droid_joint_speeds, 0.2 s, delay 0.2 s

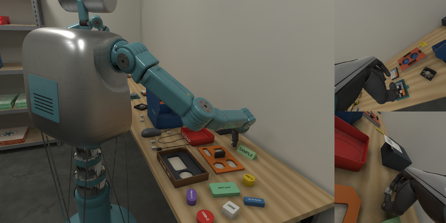R joints 13 54 -5 63 87 -50 -53, 454 -545 805, 3 1 -100, 94 33 3, 12, tips 17 28 107, 18 66 108, 6 44 74. L joints 94 64 -66 105 82 -75 20, 521 299 1163, 3 -1 -100, -94 35 -3, 12, tips 18 -28 106, 17 -66 108, 7 -43 74. Torso joints 342. Base. Camera -544 -761 1358, 79 49 -38, 53 -84 3

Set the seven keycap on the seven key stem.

[0.01, -0.01, 0.00, -0.02, 0.00, 0.00, -0.02, 0.96, 0.000, -0.008, -0.002, 0.003, -0.006, 0.000, 0.000, 0.000, 0.000, 0.00, 0.00, 0.00, 0.00, 0.00, 0.00, 0.00, 0.88, 0.000, 0.000, 0.000, 0.000, 0.000, 0.000, 0.000, 0.000, 0.000, 0.000, 0.000, 0.000, 0.00]
